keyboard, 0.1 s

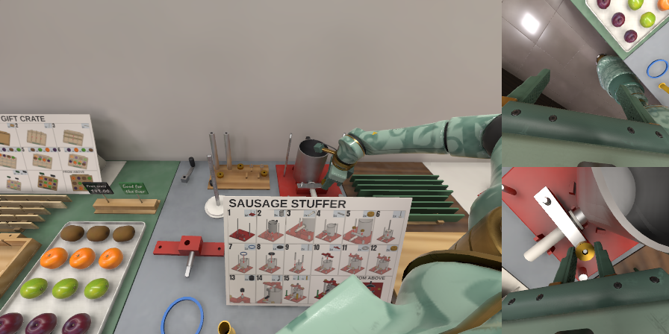R 275 552 494, -10 98 18, 38 -13 92, 29. L -511 282 -79, 0 100 1, 87 0 49, 110. Base. Camera 625, 0 69 72, 100 0 0

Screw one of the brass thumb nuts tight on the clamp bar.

R> w1 k1 e12 j2 x8
